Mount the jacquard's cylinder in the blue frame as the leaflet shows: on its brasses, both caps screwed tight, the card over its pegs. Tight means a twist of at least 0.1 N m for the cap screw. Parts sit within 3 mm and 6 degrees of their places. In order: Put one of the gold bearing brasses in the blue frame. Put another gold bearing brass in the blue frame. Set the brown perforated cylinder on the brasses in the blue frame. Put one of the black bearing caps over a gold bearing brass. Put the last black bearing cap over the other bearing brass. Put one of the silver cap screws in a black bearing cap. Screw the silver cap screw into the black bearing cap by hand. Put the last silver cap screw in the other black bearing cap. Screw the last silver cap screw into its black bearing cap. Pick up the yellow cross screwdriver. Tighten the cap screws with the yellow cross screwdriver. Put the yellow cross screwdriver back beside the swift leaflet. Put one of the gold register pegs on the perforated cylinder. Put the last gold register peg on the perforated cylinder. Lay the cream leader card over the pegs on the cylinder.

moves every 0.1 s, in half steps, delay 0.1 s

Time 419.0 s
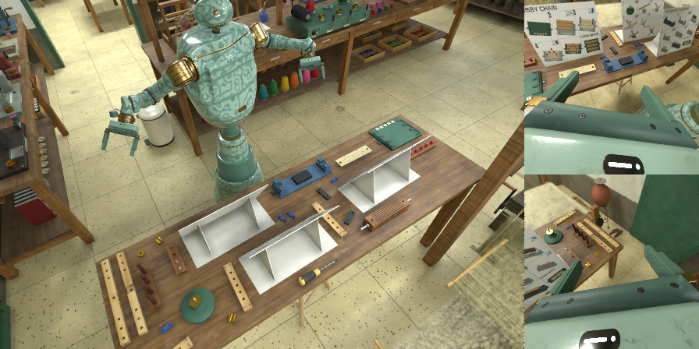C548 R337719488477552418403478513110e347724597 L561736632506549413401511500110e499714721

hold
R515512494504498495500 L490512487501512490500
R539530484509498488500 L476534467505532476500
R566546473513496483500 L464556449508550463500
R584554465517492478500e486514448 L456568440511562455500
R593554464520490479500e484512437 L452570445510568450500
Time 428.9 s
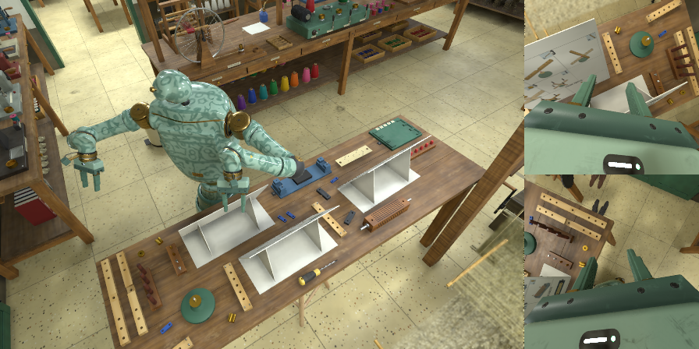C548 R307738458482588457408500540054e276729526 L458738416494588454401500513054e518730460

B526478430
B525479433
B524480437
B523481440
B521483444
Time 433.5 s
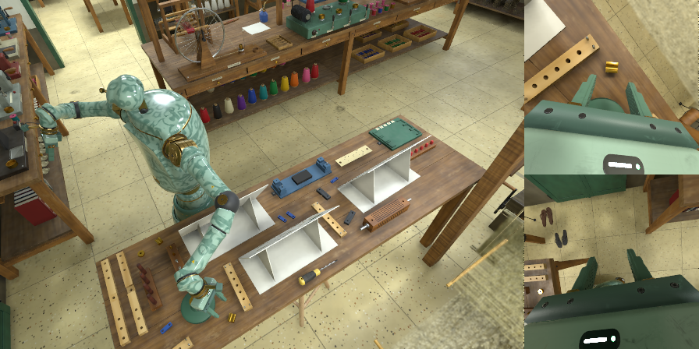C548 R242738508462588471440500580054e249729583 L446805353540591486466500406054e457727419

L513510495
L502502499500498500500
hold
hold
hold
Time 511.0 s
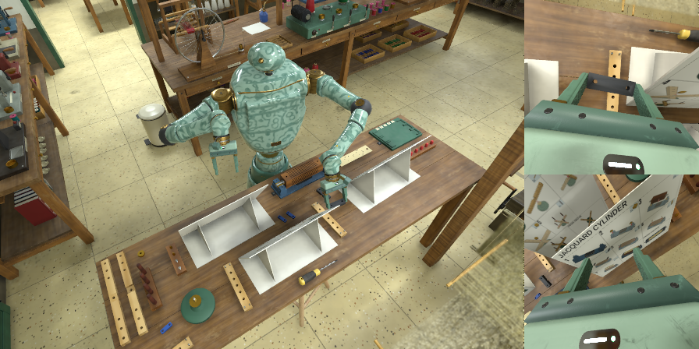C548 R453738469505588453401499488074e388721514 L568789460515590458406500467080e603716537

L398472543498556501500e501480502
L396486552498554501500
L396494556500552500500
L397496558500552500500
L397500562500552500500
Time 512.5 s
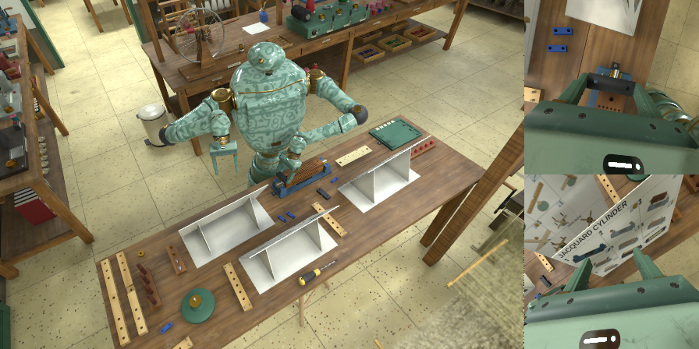C548 R453738469505588453401499488074e388721514 L511797511462589477448500585080e601723535

L499502505
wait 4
L501498502
hold
hold
hold
L497500499
L495502499500502500500
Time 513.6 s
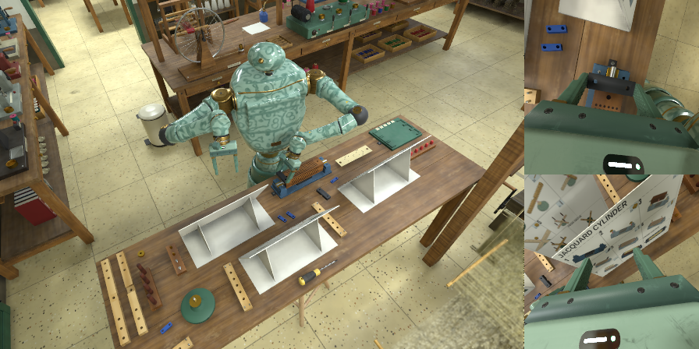C548 R453738469505588453401499488074e388721514 L511798512461590478450500587080e601724535

L492504498
L490504499500502500500
L490504499
L492504498
L492506498
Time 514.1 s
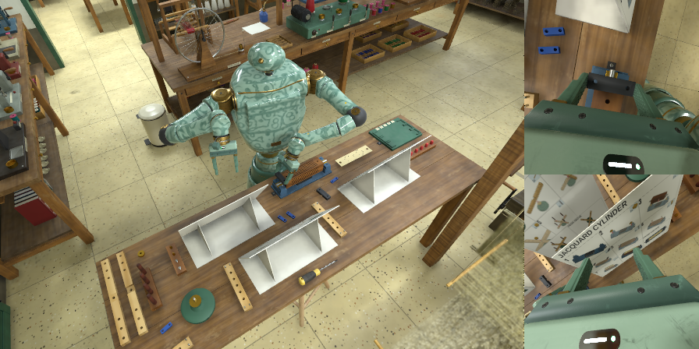C548 R453738469505588453401499488074e388721514 L509799512461590479451500587080e599725534

L492506498
L494506497
L496506498
L497508499
L498510501
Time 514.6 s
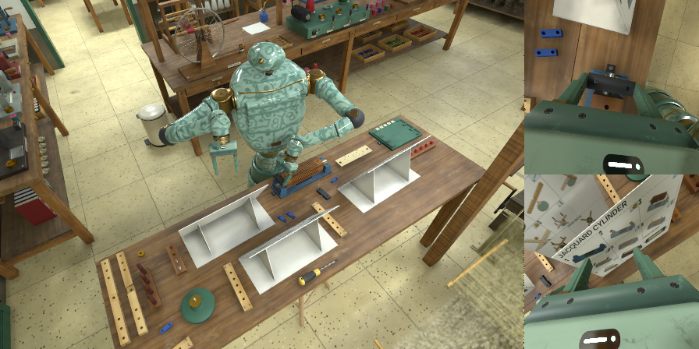C548 R453738469505588453401499488074e388721514 L507801511461590479451500587080e597727533

L500510500
L501510502
L501510502
L501510502
L501510502
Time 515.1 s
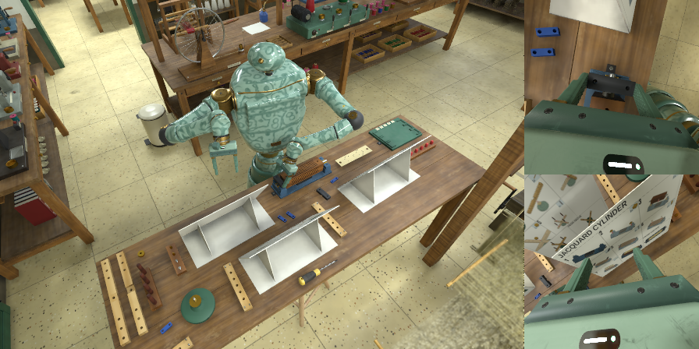C548 R453738469505588453401499488074e388721514 L507804511461589479451500587080e596729534

L503510501
L503510501
L501510502
L501498502500500500500
hold
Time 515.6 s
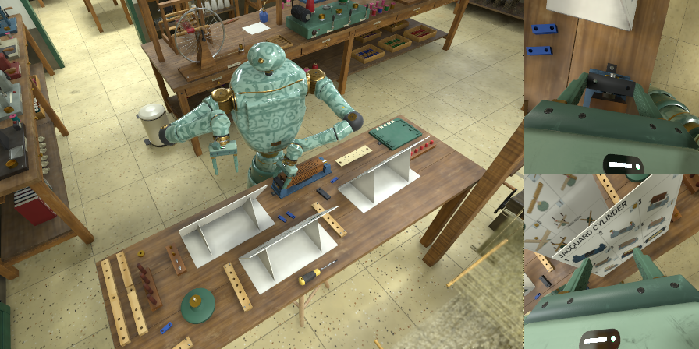C548 R453738469505588453401499488074e388721514 L507806510460589479451499587080e596731534

hold
hold
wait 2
L501498502500500500512
hold
hold
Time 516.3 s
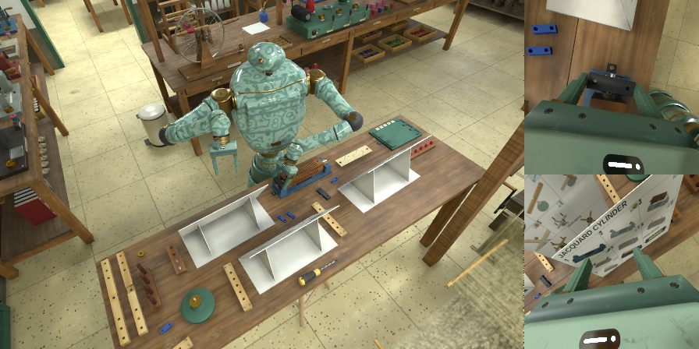C548 R453738469505588453401499488074e388721514 L507806511460589479451499587092e596731534

L504486502
L506462503500500500504
L505436504
L502420503500500500505
L501408502
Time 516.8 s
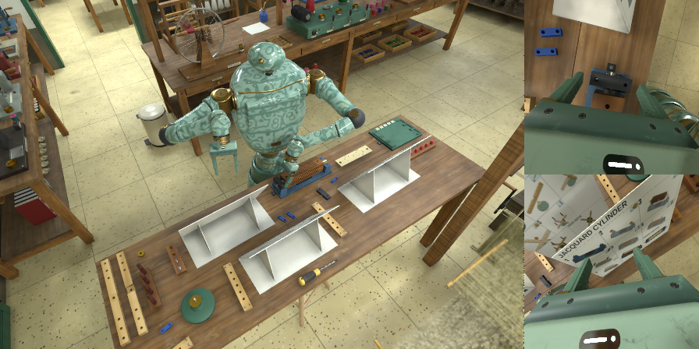C548 R453738469505588453401499488074e388721514 L508799511460589479451499587096e598726534

L498402501
L498406501
L498414501
L498432501
L498456501
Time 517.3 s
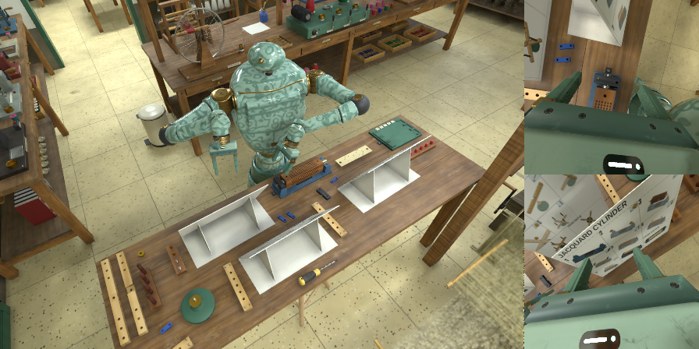C548 R453738469505588453401499488074e388721514 L508776511461590478451500587101e599707535

L498478501
L500492500
hold
hold
hold
B500496501
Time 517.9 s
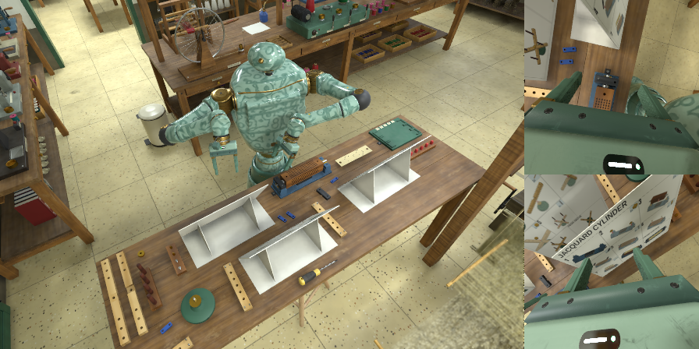C548 R453738469505588453401499488074e388721514 L508770511461590479451500587101e599703536

B500491503
B499485505
B499478507
B499472510
B499467512
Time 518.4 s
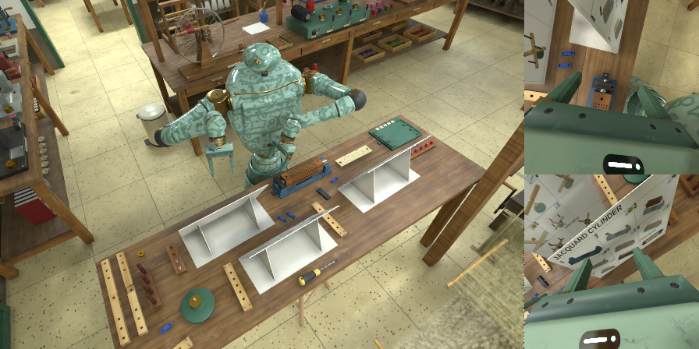C548 R448738467506588453401499486074e383721511 L503770510461590478450500587101e595703536

B499461513
B499457515
B498453516
B498449517
B499446518
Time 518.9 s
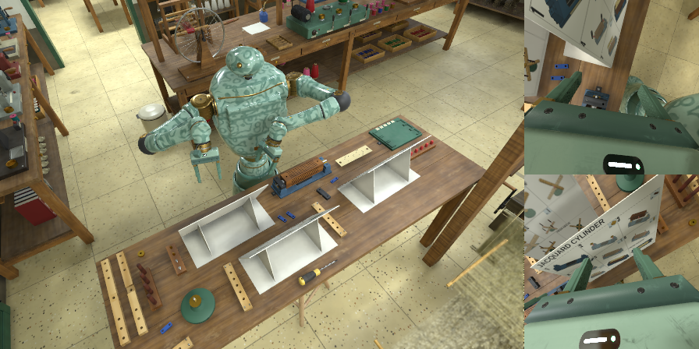C548 R434738459508588454402499481074e368721501 L486770505463590476446500584101e578703536

B499444520
B498443520
B498442520
B498442519
B499442519
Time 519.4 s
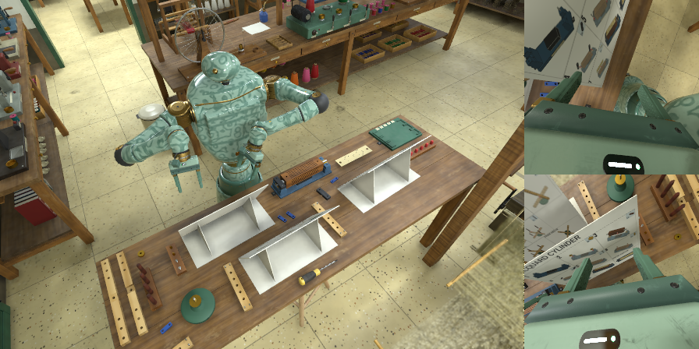C548 R416738448512588455403499474074e347721485 L465770497464590474440500580101e554703534

B499444519
B499448518
B498450517
B498453516
B498458515
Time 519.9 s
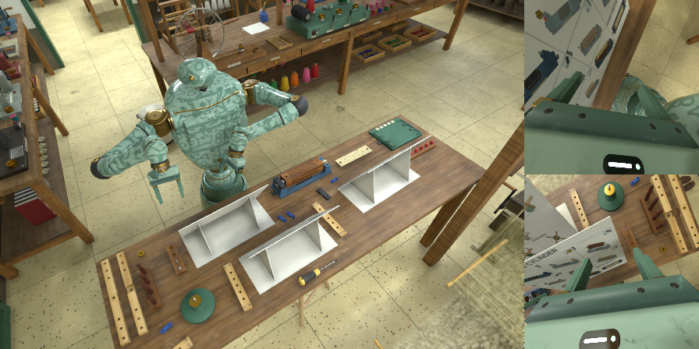C548 R399738435515588455405499468074e328721467 L445770488466590471435500576101e531703531

B499463513
B499468511
B499473509
B499479507
B500485505
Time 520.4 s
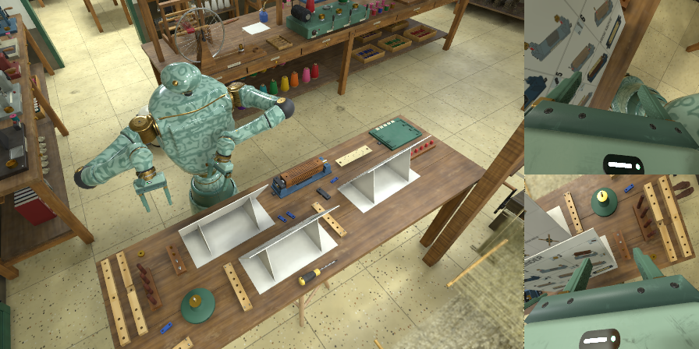C548 R389738427516588456407499464074e316721456 L433770481468590470432500573101e516703528

B500492503
hold
hold
hold
hold
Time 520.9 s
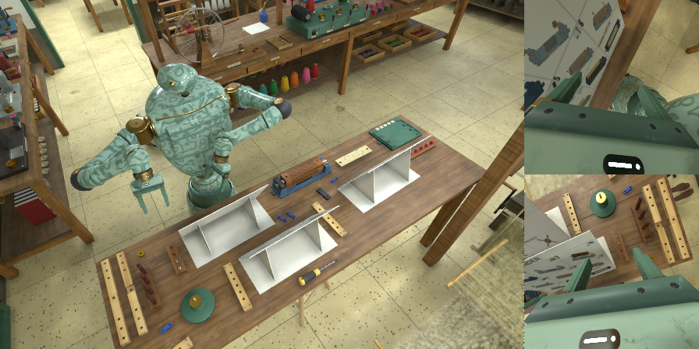C548 R388738426517588456407499463074e314721453 L431770480468590470431500572101e513703527

hold
hold
hold
L527480503500480500500
L558466503500460500500
L587470507500446500500
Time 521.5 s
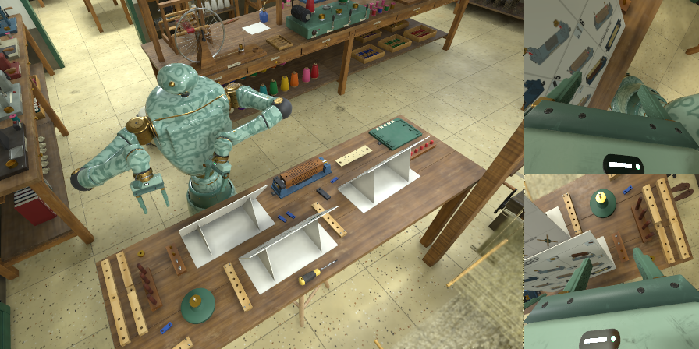C548 R388738426517588456407499463074e314721453 L433769480469590468428500569101e514702528

L606488510500438500500
L614496510500436500500
L619500509500434500500
L618500512502436499500
L621500513502436499500
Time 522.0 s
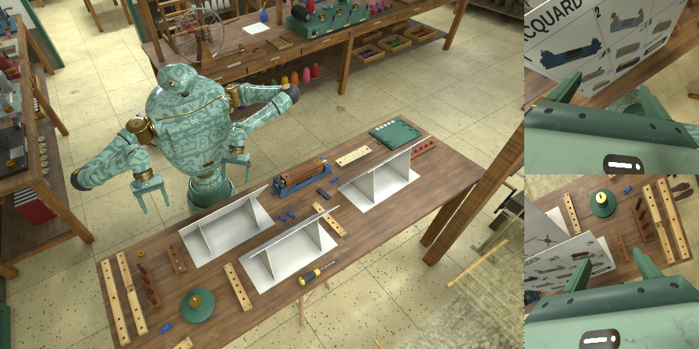C548 R388738426517588456407499463074e314721453 L460765482489589456402499522101e524696545

L619500514502436499500
L619500514500434500500
L619500514502434499500
L618500517502434499500e509492539
L618500517501434497500e505488532
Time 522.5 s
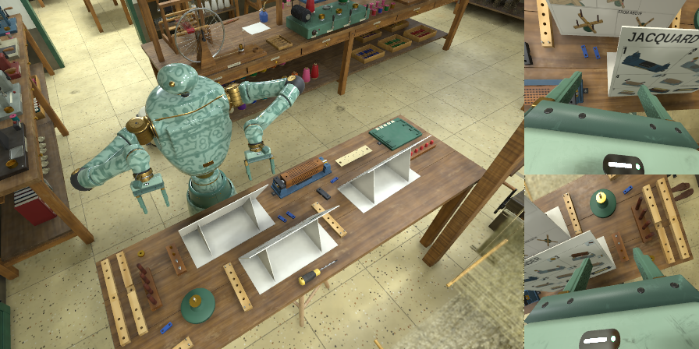C548 R388738426517588456407499463074e314721453 L490765485515590458406499465101e530695560

L618502517501436497500
L618506517502434499500
L616514520502432499500e507512512
L613528520502428499500e509528499
L607544521502428499500
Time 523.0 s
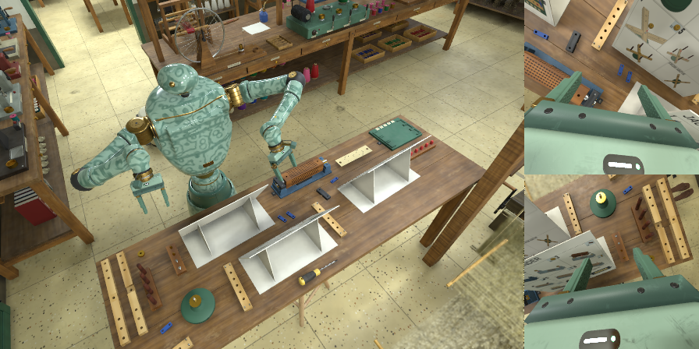C548 R388738426517588456407499463074e314721453 L520767489535590474442499419101e532696567

L599558519501428497500e506538478
L590568519501430497500e502542471
L580578518502432499500e498544462
L573582518500434500500e497556460
L567588516499434498500
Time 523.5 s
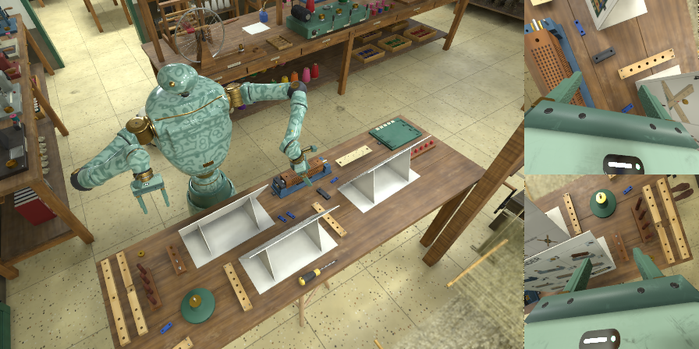C548 R388738426517588456407499463074e314721453 L545782494544590501501500400101e533705561

L565590516501436497500
L558582512501442497500
L551572512499448498500
L537550508499462498500
L522532506499478498500
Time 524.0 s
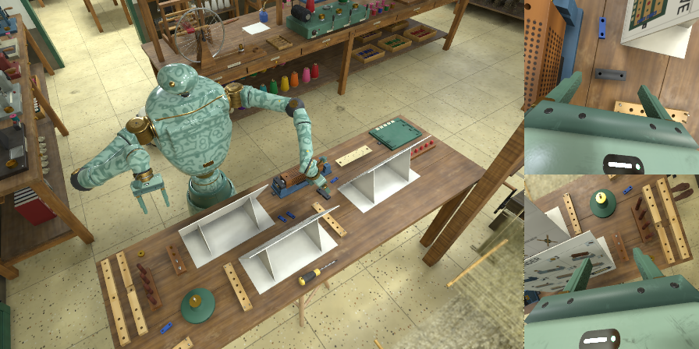C548 R388738426517588456407499463074e314721453 L561803498538589524553501415101e529720548

L508514502497490499500
hold
L500500500500500500500
hold
hold
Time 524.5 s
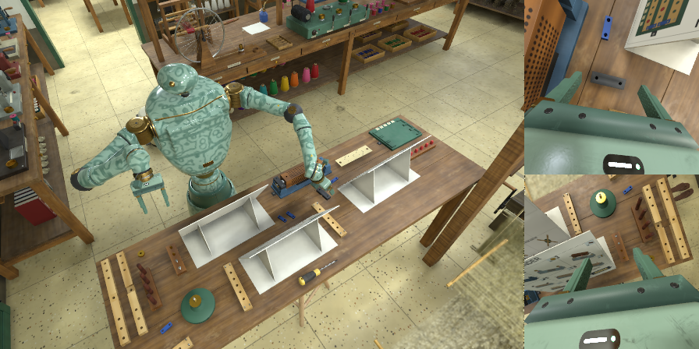C548 R388738426517588456407499463074e314721453 L564808498535589528562500421101e528724546

hold
hold
L497526499500502500500
L493552500500506500500
L497558502
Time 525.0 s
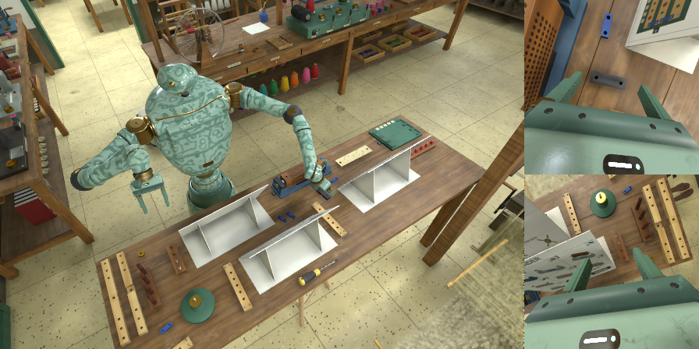C548 R388738426517588456407499463074e314721453 L563812498535589527561500421101e527726545

L503546505
L507536508500502500500
L507526508
L505514504
hold
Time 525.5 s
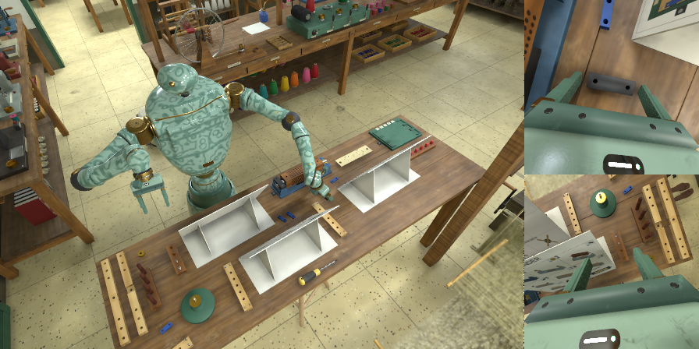C548 R388738426517588456407499463074e314721453 L564822499536589527559501419101e525734543

hold
L499498503499500498470
hold
L500500500500500500500
L500500500
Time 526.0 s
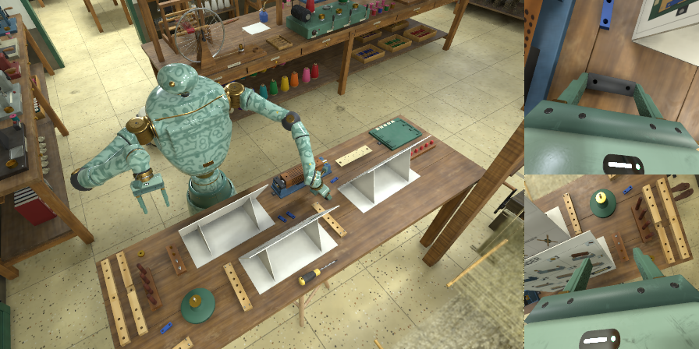C548 R388738426517588456407499463074e314721453 L564822499536589526559500419080e525734543

hold
hold
L500476504
L500450512e520456523
L502426531498502501500e534434550
L500418551501504502500
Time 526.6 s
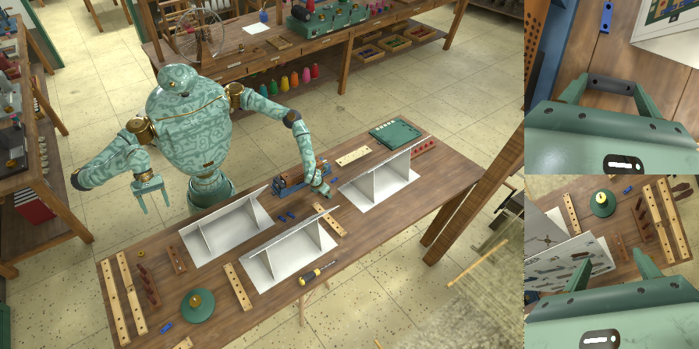C548 R388738426517588456407499463074e314721453 L564818500536589526559500419080e527730545

L502414563501504502500
L503414568501504502500e530460596
L505420576500504500500
L505432585502504499500
L507456595503504501500
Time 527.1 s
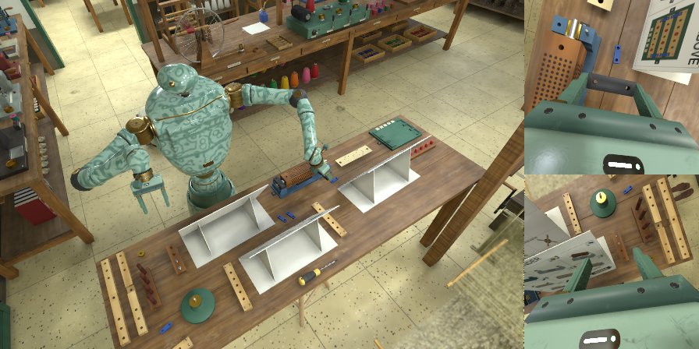C548 R388738426517588456407499463074e314721453 L565797516537590524555499417080e535717568

L506482601501504502500
L506512598500504500500
L505530585502504499500
L504532558502504499500
L502524531
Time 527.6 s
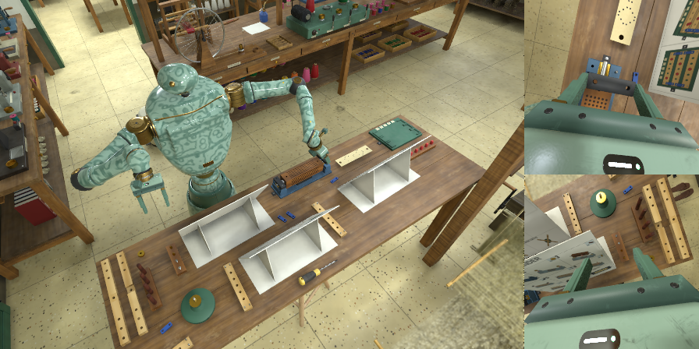C548 R388738426517588456407499463074e314721453 L567794539538590523552500415080e535717593

L500512512
hold
hold
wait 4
L501498502500502500500
L504500502501504502500
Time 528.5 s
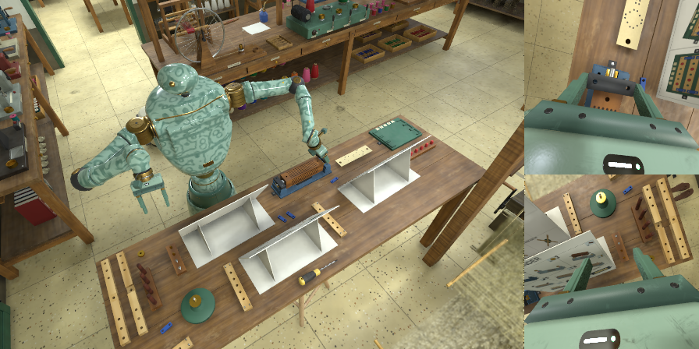C548 R388738426517588456407499463074e314721453 L568798543539589523551500414080e535718596

L506502503499506503500
L509504504
L507504505
L507504505
L507504505
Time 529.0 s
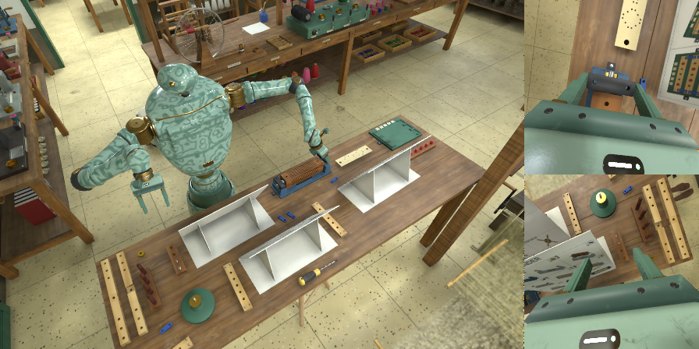C548 R388738426517588456407499463074e314721453 L569799544538590521548500412080e535719597

L507506505
L505506504
L502506503
L501508502
L500508500
